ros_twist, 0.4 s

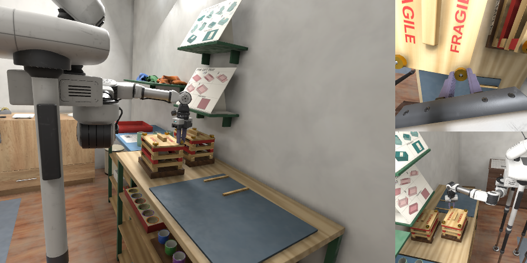R 682 214 188, 0 0 -100, 94 34 0, 27. Base. Camera 116 -753 490, 55 80 -21, 83 -55 9

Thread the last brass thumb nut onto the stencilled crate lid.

twist: {linear: {x: -0.002, y: -0.001, z: 0.002}, angular: {x: 0.00, y: 0.00, z: -2.11}}
gripper: {position: 0.018}
cmd_vel: {linear: {x: 0.000, y: 0.000}, angular: {z: 0.000}}
